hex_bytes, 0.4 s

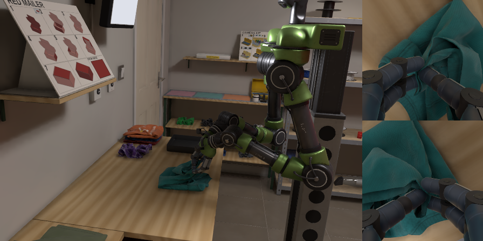R 101 584 1441, -41 91 7, 60 21 77, 0, tips 0 -4 141, 12 7 144, -12 8 144. L 85 584 1333, -41 91 7, -61 -33 72, 0, tips 0 4 145, 12 -7 146, -12 -7 146. Base. Camera 678, 1 27 96, 100 -4 0

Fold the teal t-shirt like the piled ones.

75E86586D8178307D2FFF80080080080080080080080080078B7638697E681E80AFFF800800800800800800800800800800800800
